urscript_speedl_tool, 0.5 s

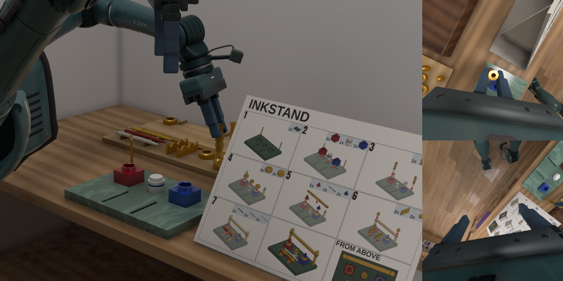R -60 211 1020, 0 100 0, -17 0 98, 110. L 28 436 1373, 34 93 -15, -41 1 -91, 18. Base. Camera 613, 1 32 95, 100 -3 0

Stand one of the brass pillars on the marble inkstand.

speedl(in_tool([0.000, 0.000, 0.000, 0.00, 0.00, 0.00]), a=5) # right
rq_move(0) # right
speedl(in_tool([-0.005, -0.003, 0.020, -0.03, 0.00, -0.01]), a=5) # left
rq_move(255) # left
set_base([0.000, 0.000, 0.000])
